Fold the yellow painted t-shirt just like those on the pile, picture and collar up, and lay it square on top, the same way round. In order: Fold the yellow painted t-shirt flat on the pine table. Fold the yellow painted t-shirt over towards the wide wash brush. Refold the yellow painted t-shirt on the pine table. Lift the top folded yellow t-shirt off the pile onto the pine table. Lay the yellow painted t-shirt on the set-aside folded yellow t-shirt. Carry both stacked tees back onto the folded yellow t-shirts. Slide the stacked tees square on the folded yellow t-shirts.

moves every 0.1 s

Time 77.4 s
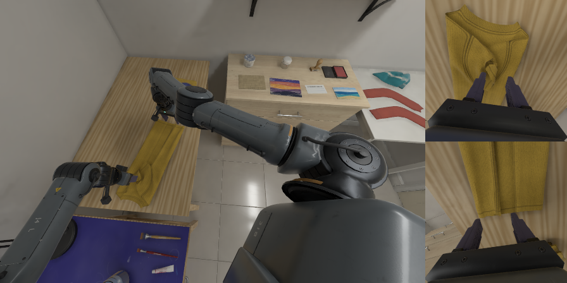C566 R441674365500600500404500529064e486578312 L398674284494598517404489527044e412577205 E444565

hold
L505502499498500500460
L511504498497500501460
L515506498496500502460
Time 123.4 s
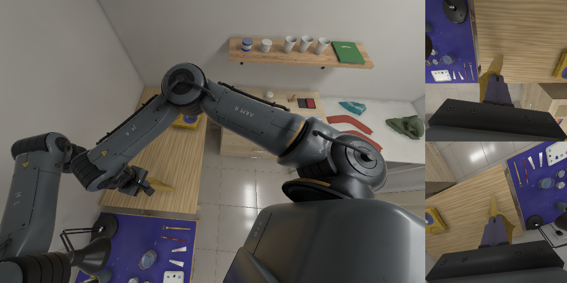C566 R427657272500600500470500405003e484562310 L392658284500600499530500595003e421575220 E444565

hold
hold
hold
hold
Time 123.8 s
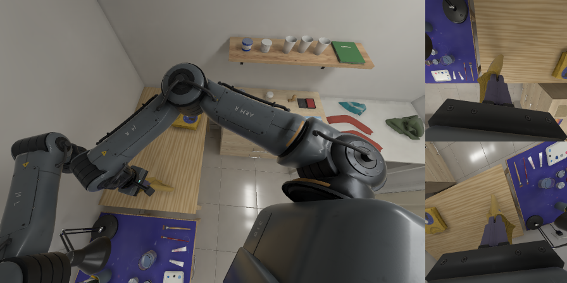C566 R427657272500600500470500405003e484562310 L392658284500600499530500595003e421575220 E444565

hold
hold
hold
hold
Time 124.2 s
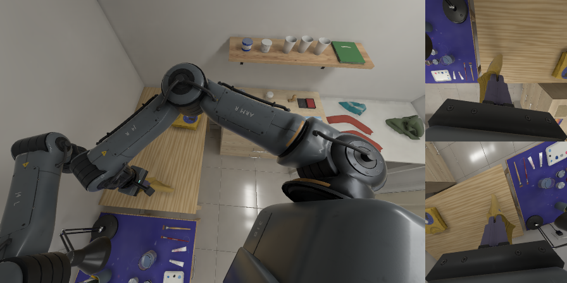C566 R427657272500600500470500405003e484562310 L392658284500600499530500595003e421575220 E444565

hold
hold
R501498504500496500500 L500498500500496500500
R502497508500492500500 L500496499501491500500
R502498510500490500500 L500497498501489501500e492493491
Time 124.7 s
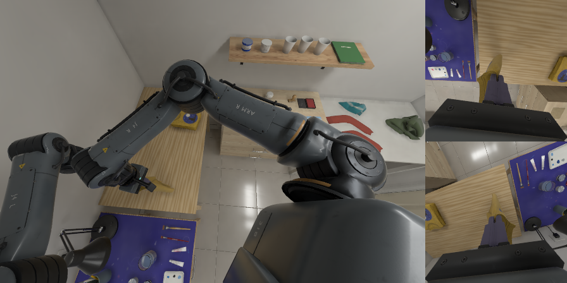C566 R427657274500600500476500403003e485561311 L392657283500600500524500597003e420574219 E444565

R503499509500489500500 L500499495500489500500
R505500510500487500500 L501499495500488500500e494494492
R504500511500487500500 L502500494500487500500e493494491
R503499511500487500500 L503500494500487500500e493494491
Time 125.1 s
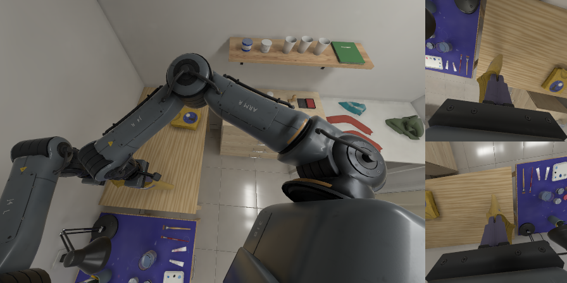C566 R429657279500600500497500400003e487560314 L392657281500600500503500600003e417572215 E444565

R503499512500486500500 L503499494500486500500e494493491
R503500513500485500500 L504499493500485500500e493495491
R502500513500484500500 L505500494500484499500e495496491
R502500513500484500500 L506500493500484499500e494496491
